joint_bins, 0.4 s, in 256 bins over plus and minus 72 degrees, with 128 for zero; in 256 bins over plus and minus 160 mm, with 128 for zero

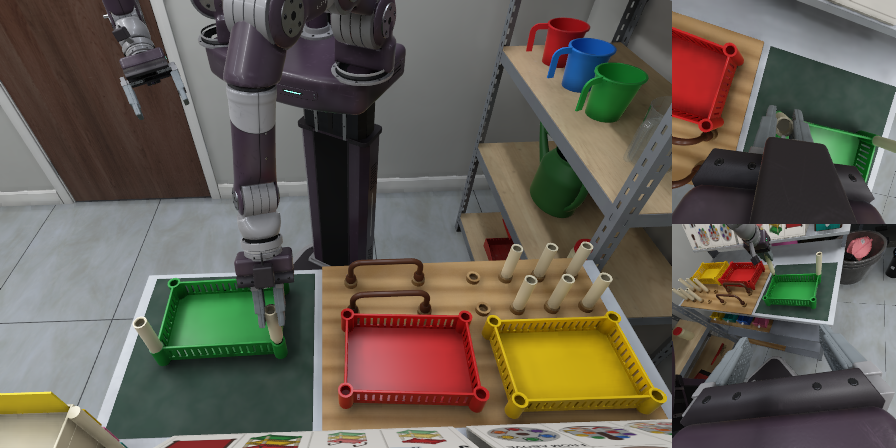R joints 53 17 36 130 70 53 3, 281 -205 325, 41 70 -59, 82 -56 -10, 94. L joints 1 53 24 91 54 -20 -19, 525 262 153, 38 29 -88, 62 -79 1, 23. Torso joints 890. Base. Camera 813 590 803, -59 -38 -71, -52 86 -3

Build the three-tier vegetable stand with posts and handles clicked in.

128 128 128 128 128 128 128 255 128 133 130 122 124 128 132 0 128 128 128 128
